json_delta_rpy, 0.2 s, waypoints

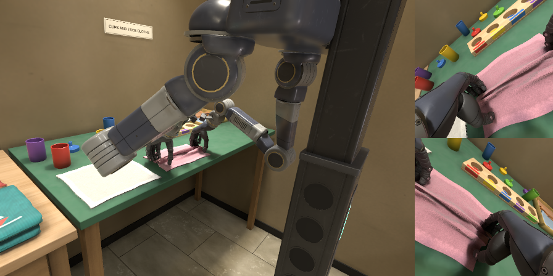R 452 -187 20, -5 4 -100, 100 0 -5, 53, tips 15 13 124, 21 80 125, 4 82 125, -13 81 122, -28 83 110. L 463 15 20, -5 -4 -100, -100 0 5, 52, tips 15 -13 124, 21 -81 125, 4 -80 125, -13 -81 122, -28 -83 109. Base. Camera -192 569 417, 59 -74 -33, -77 -64 7

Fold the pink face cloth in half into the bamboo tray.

{"right": {"position": {"x": -0.3, "y": 0.0, "z": -0.7}, "rotation": {"roll": 0.0, "pitch": 0.2, "yaw": 0.0}, "grip": 0.54, "thumb": {"thumb_x": 0.1, "thumb_y": -0.4, "thumb_z": 0.1}, "index": {"index_x": -0.1, "index_y": 0.1, "index_z": -0.2}, "middle": {"middle_x": 0.0, "middle_y": -2.0, "middle_z": 1.0}, "ring": {"ring_x": 0.0, "ring_y": -0.1, "ring_z": 0.1}, "little": {"little_x": 0.1, "little_y": 0.2, "little_z": 0.0}}, "left": {"position": {"x": 0.0, "y": 0.0, "z": -0.6}, "rotation": {"roll": 0.0, "pitch": -0.4, "yaw": 0.0}, "thumb": {"thumb_x": 0.1, "thumb_y": -0.1, "thumb_z": 0.0}, "index": {"index_x": -0.1, "index_y": -0.2, "index_z": 0.1}, "middle": {"middle_x": 0.0, "middle_y": -0.3, "middle_z": 0.0}, "ring": {"ring_x": 0.1, "ring_y": 0.3, "ring_z": -0.1}, "little": {"little_x": 0.7, "little_y": 0.5, "little_z": -0.7}}}
